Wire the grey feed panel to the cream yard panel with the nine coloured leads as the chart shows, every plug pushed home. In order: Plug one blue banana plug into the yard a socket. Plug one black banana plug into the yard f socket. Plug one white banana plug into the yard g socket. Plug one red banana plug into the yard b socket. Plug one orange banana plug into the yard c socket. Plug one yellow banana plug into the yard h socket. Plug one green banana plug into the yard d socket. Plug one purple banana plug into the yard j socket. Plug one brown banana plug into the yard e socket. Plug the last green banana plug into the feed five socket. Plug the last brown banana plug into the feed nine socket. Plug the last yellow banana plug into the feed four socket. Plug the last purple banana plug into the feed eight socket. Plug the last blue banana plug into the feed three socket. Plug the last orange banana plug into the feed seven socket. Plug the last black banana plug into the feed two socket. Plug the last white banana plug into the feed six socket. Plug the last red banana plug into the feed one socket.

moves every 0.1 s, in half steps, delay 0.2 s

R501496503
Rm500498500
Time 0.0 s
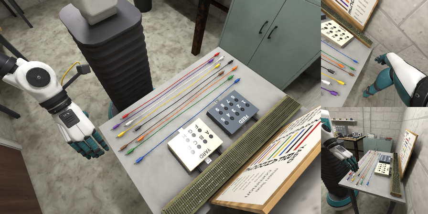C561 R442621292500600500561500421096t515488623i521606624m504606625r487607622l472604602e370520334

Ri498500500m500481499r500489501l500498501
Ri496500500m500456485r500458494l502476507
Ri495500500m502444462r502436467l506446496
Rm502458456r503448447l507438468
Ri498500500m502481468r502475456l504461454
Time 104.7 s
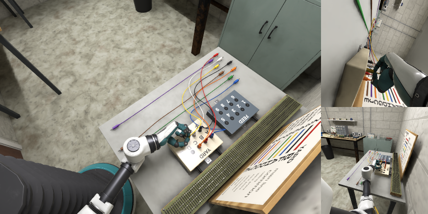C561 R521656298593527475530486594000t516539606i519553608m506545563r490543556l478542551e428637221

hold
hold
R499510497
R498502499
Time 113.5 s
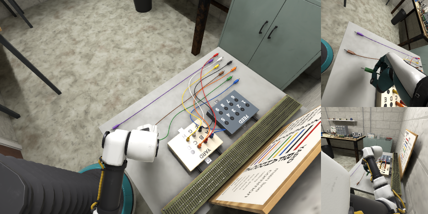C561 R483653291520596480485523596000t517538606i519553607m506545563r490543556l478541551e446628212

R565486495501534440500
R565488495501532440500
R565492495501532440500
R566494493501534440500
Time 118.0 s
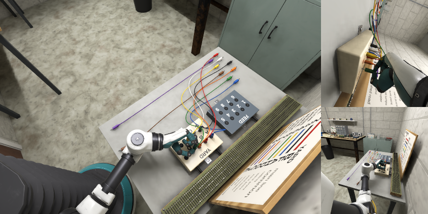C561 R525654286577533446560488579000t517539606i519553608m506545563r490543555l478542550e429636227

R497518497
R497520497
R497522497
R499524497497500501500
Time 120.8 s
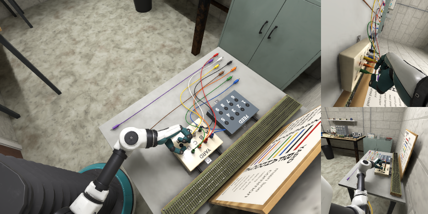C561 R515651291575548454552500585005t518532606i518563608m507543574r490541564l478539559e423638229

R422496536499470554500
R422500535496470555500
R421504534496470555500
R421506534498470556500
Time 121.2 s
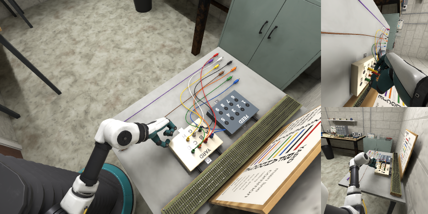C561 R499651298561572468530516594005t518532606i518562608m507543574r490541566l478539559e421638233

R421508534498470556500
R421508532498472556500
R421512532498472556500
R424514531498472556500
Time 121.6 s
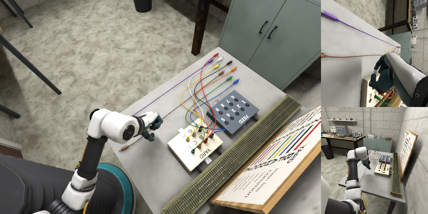C561 R483654305537590477502524597005t518532606i518562608m507543574r490541566l478539559e425636237

R423518533498472556500
R424520531496472555500
R422524530496472555500
R425526529498472556500
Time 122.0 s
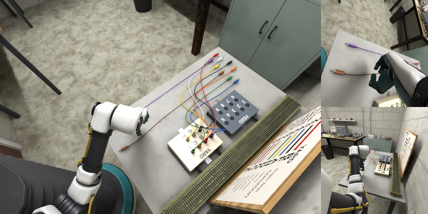C561 R466657312507598480475521594005t518532606i518562608m507543574r490541566l478539559e429634241

R427530530498472556500
R435530525499476549500
R445532522497480542500
R459532515499486528500
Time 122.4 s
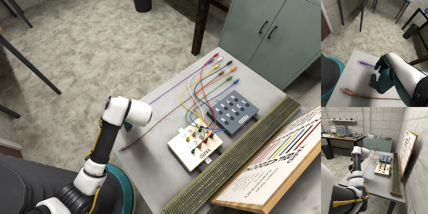C561 R451662318476594477450509586005t518532606i518562608m507543574r490541566l478539559e432631247

R472530510499492517500
R483520504
hold
hold
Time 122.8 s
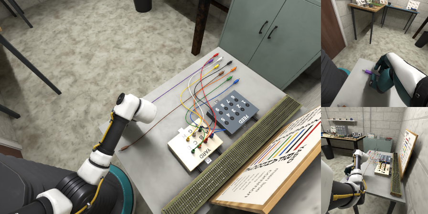C561 R443669320462588473442500581005t518532606i518562608m507543574r490541566l478539559e431629251

R498498499
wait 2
R498506499
R499516497
R499522497
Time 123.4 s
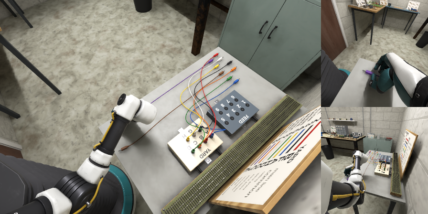C561 R443669321462588473442500581005t518532606i518562608m507543574r490541566l478539559e431630251

R497522497
R498518499
R498512499
R498508499t499500501
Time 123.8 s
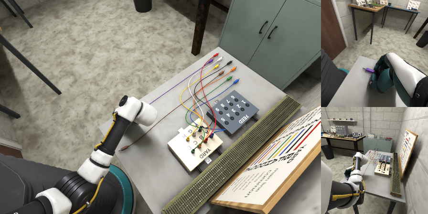C561 R443674320462588473442500582005t518532606i518562608m507543574r490541566l478539559e431630251

R498508499498500499500
hold
Rt498501501i500501501
Ri500501502
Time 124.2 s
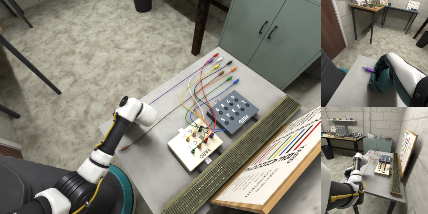C561 R443674320462589474442499581005t519532606i518561607m507543574r490541566l478539559e431629252

Rt498505500i500496501
hold
R497508497i500496501
Rt499502501i500496501
Ri500496501
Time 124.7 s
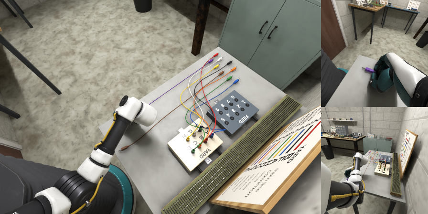C561 R443674321462589474442499581000t518536606i519558607m507543574r490541566l478539559e431629252

R498508495t499499500i500499500
Rt500504497i501495497m500500497r500500498l501501498
Rt500508494i502491494r500500497
R498504495t500509495m500500497l501501497
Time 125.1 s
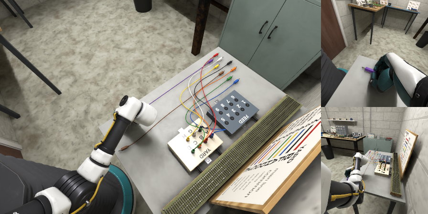C561 R443674321462589474442499581000t519536605i519556607m507543574r490541565l478539559e431629252

R497494497t500510496i502490496m500500497r500500497
R497482497m500500497r500500497l500500498
R496470498t500510495m500500497l500500498
R496458498t500508496i500494497m500500497r500500497l500500498
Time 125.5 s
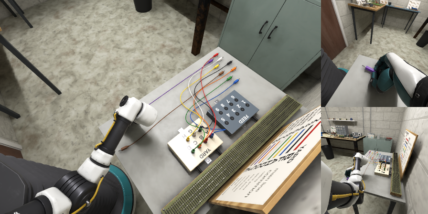C561 R443674320462588473442500581000t518538605i520553606m507543570r490541562l479540556e431630251

R496452498t501505498i500496499m500500497l500501498
R498458499m500500497r500501497l500501498
R498474499m500500497l500501498
Rr500501498l500501498
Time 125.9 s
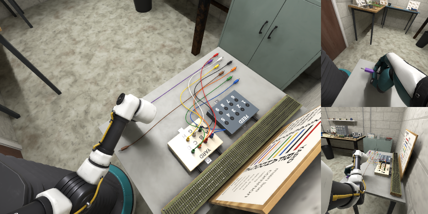C561 R443666320462589473442500581000t517538606i520554607m507543566r490541559l478541553e431630251

hold
Ri500495497m500501499r500501499
R498496499
R503484497502504490500
R514468493505510478500
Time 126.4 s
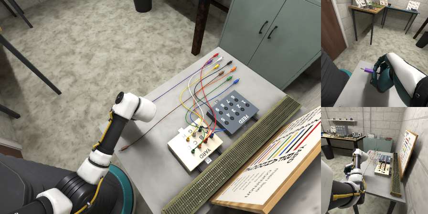C561 R443665320462588473442500581000t517538606i519554607m507544564r490542557l478542551e432629251

R533458484509516463500
R551456476512522451500t501507497i501494497m500501499r499501499
R562460472512524446500t501508496i501493496
R567466470513526445500t502509495i502492495
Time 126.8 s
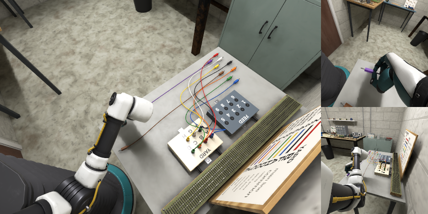C561 R448660319476595479449506586000t517538606i519554607m507544563r490542556l478542551e430632245

R570470469513526445500t502511495i502490495
R570474469513526445500t502512494i502489494
R572478469513524445500t502512493
R573482470513524445500t502513493i502489493
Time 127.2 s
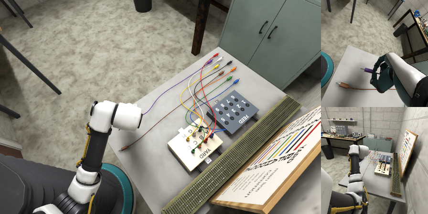C561 R463654313509599489469513594000t517538606i520553607m507545562r490543556l478542551e427635237

R573484470513526445500
R572484469513526443500
R572488469511526442500
R572490469511526442500
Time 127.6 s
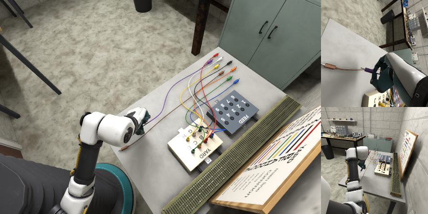C561 R479650307543590493491512599000t517538606i519553607m507545562r490543556l478542551e422638229

R574494468511526444500
R576496469513526443500
R576498469513526443500
R573500472513524445500
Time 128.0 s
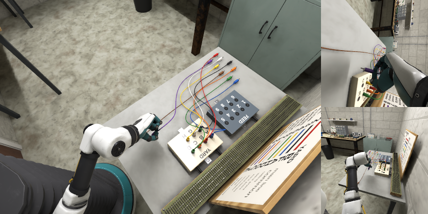C561 R495647301572569489512503599000t517539606i519553607m507545562r490543556l478542551e417640221

R564504477510522450500
R555510482508518456500
R542514487506514466500
R532516492505508478500
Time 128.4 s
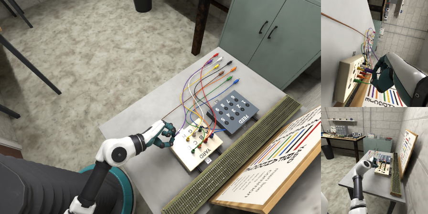C561 R509646295589542481526488596000t517539606i519553607m507545562r490543556l478542551e421639215

R518514494503504488500t502509495i502492495
R506514496t501506497i501495497
R498510499
R497506501
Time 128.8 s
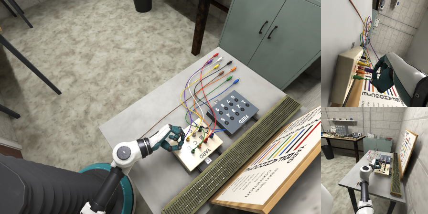C561 R515649293593530477529482594000t517538606i521553608m507545562r490543556l478542551e424638213

hold
R500500500
hold
hold
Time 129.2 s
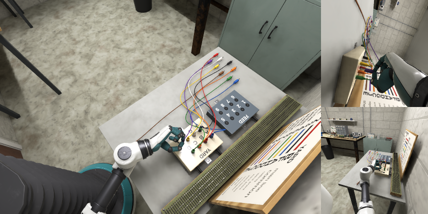C561 R515651293593530477529482594000t517538606i519554608m507545562r490543556l478542551e424638213

hold
R496498500
R493500501
R493502501
R496502500
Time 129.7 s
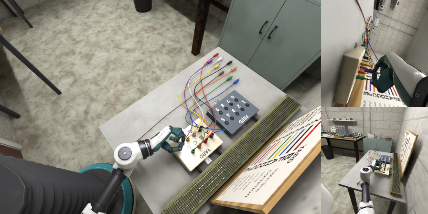C561 R515651293593530477529482594000t517538606i519554608m507545562r490543556l478542551e424638213

R498504499
R500506500
R499508502
R497508503498500499500
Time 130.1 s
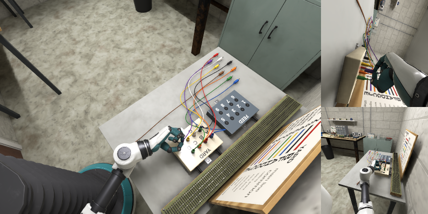C561 R515652293593530477529482594000t517538606i519554608m507545562r490543556l478542551e424638213

hold
Ri501493497
Rt502508496i501492496
Rt503509495i502491495
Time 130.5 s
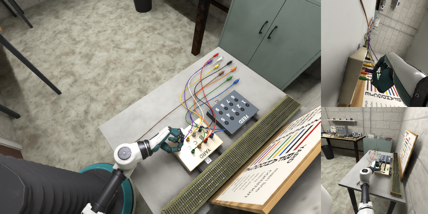C561 R515653293593529477529482594000t516538606i519554608m507545562r490543556l478542551e424638214

Rt503510494i502490494
R500502500t503512493i503488493
R498508499t502513493
R498512499
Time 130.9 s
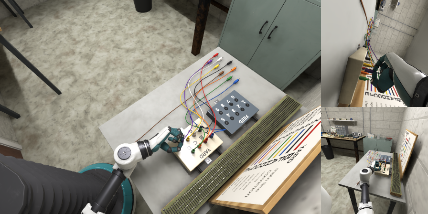C561 R515653293593529477529482594000t517539606i520553608m507545562r490543556l478542551e424638214

R498516499
R500518500
R499520497
R499522497
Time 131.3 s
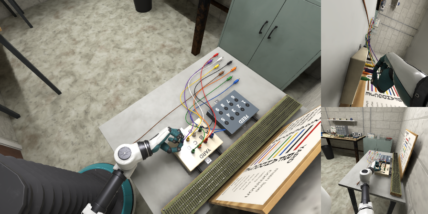C561 R515655293593529477529482594000t516539606i519553608m507545562r490543556l478542551e424638214

R499524497
R501518498
R499518497
hold
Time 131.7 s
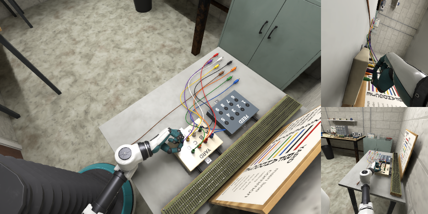C561 R515656293593529477529482594000t516539606i519554608m507545562r490543556l478542551e424638214

hold
R498510499
R498500499
R497496501
R497492501
